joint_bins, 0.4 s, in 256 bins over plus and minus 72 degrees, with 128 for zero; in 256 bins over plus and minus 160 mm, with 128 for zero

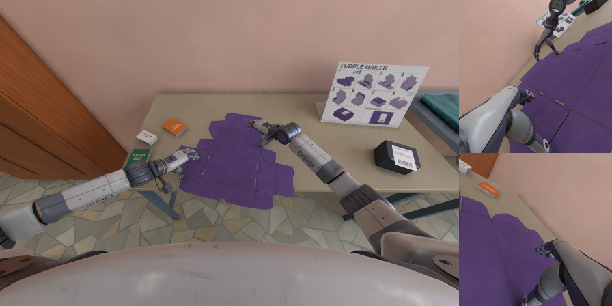R joints 35 31 -43 84 44 -38 1, 656 -131 811, 25 16 -95, 81 50 30, 96, tips 14 -12 123, 21 106 124, 4 106 125, -13 107 122, -28 104 102. L joints 25 63 -59 117 26 -24 32, 472 181 810, 25 -19 -95, -74 59 -31, 96, tips 15 12 123, 21 -106 124, 4 -106 125, -13 -107 122, -28 -104 102. Torso joints 701. Base. Head 0 54. Camera 122 0 1402, 58 0 -81, 0 -100 0

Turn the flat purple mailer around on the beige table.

133 121 126 120 129 129 125 255 129 128 128 128 128 128 128 128 128 128 128 128 128 128 128 115 132 133 139 116 127 134 255 128 128 128 128 128 128 128 128 128 128 128 128 128 128 128 128 128 128 128 128 128
